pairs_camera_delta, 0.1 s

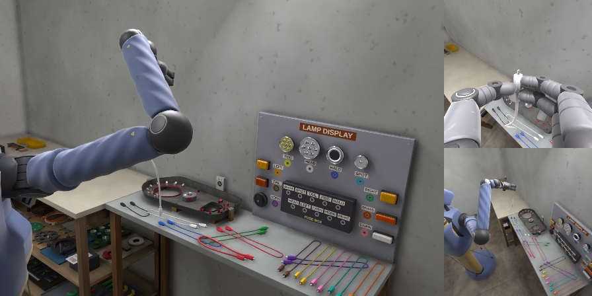R -267 -271 1670, 1 28 96, 100 5 -3, 5, tips 0 -15 159, 15 13 160, -15 12 160. Base. Camera 832, 4 -96 -28

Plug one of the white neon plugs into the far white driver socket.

position x=-1 y=+1 z=+1 grip=-5 thumb thumb_x=+0 thumb_y=+16 thumb_z=-11 index index_x=+0 index_y=-16 index_z=-10 middle middle_x=+0 middle_y=-14 middle_z=-9 | base forward=+0 left=+0 turn_left=+0.0
